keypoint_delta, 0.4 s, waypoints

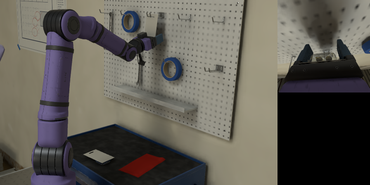R 81 175 1690, 69 -29 67, -69 1 72, 72. Camera 741, 1 26 97, 100 -3 0

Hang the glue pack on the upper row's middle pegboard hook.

R500500500511500487487501512
